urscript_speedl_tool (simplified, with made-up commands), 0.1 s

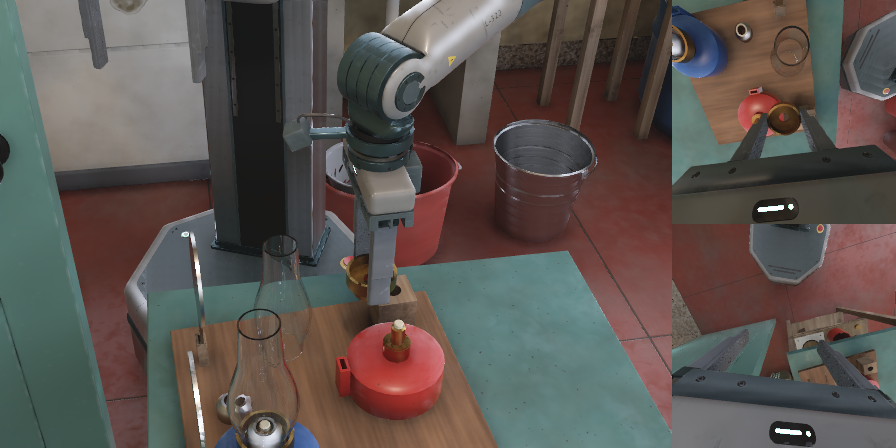R -238 569 1042, 0 100 0, 97 0 -24, 128. L 51 685 763, 0 100 0, -21 0 98, 57. Camera 1604, 1 63 78, 100 -2 0

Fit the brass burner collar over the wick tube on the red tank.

right: speedl(in_tool([0.000, 0.000, 0.000, 0.00, 0.00, 0.00]), a=5)
right: rq_move(0)
left: speedl(in_tool([-0.022, -0.131, -0.021, 0.03, -0.02, -0.42]), a=5)
left: rq_move(161)
